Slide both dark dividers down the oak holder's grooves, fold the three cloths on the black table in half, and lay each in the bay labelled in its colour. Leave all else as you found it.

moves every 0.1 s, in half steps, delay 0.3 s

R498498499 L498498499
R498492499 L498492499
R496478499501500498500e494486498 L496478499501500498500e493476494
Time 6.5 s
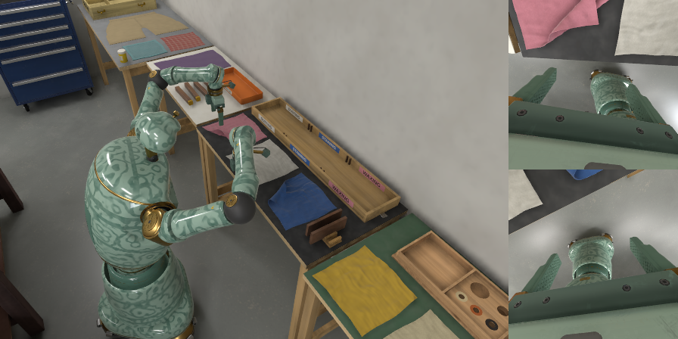C543 R490751495500600501535501406110e490704422 L460748597500600501535501406110e393713620

R495462496e490470499 L495460496e488456490
R495446496e484456500 L493446496e489442487
R496442499e481452501 L494442498e492440483
R500454500e483458501 L500452500e496450486
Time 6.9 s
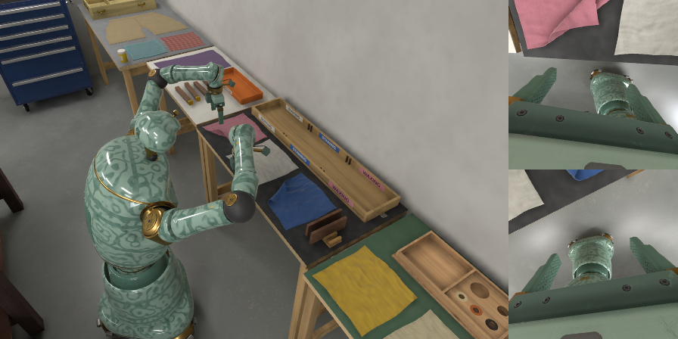C543 R490746495500600501535501406110e488701422 L460743597501600501534501406110e392708619

R500462500e487464501 L502462501e496458491
R500462500e487462501 L500464500e496458491
R498460499e485458500 L500460500e496454491
R500462500e487460501 L500460500e497454489
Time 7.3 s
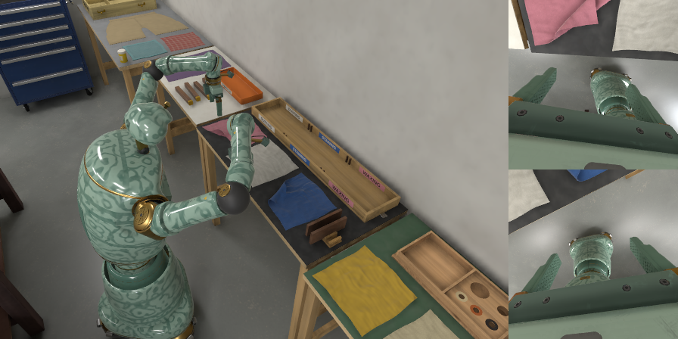C543 R489736494500600501535501406110e485692422 L459733597501600501535501406110e390697616

R504470501e489464501 L502470501500500500500e498458491
R504488501499500502500e495478503 L502488501e501474496
hold
hold
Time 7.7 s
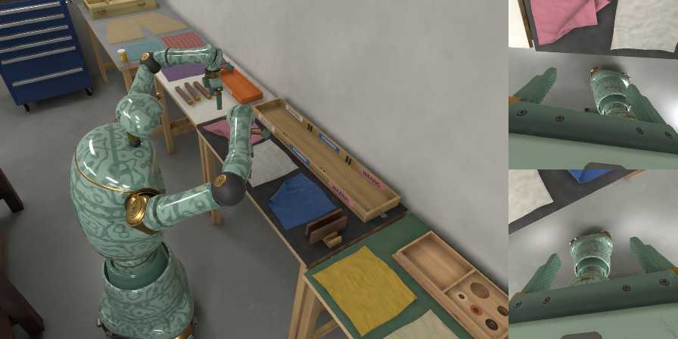C543 R490728495500600501535501406110e482684422 L459726597501600501534501406110e390687614

L500498500500500500500
hold
L498496499
hold
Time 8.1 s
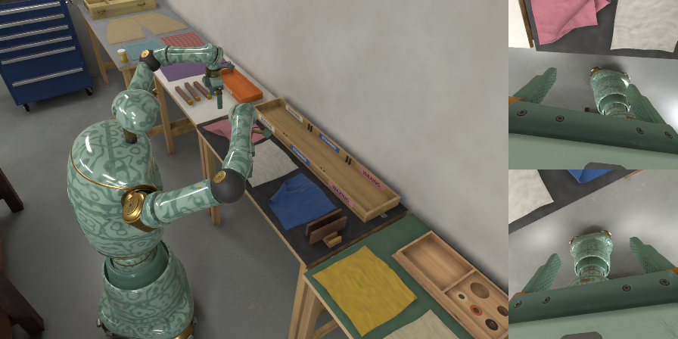C543 R490728495499600501535501406110e482683423 L460726597500600501534501406110e390686614

R498500501502502501500
R493502502505506505500
R489504503507512510500e503510488
R486508504511516513500e503512482
